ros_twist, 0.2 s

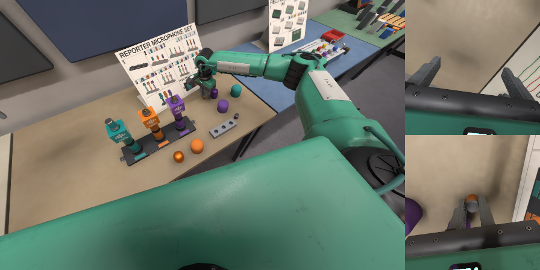R 666 -204 19, 0 -1 -100, 85 53 0, 22. L 448 460 297, -1 0 -100, -60 80 1, 110. Base. Camera 119 -19 568, 48 -15 -86, -30 -95 0

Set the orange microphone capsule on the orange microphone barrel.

right_twist: {linear: {x: -0.006, y: 0.018, z: 0.100}, angular: {x: 0.00, y: 0.00, z: 0.00}}
right_gripper: {position: 0.012}
left_twist: {linear: {x: 0.000, y: 0.000, z: 0.000}, angular: {x: 0.00, y: 0.00, z: 0.00}}
left_gripper: {position: 0.110}
cmd_vel: {linear: {x: 0.000, y: 0.000}, angular: {z: 0.00}}
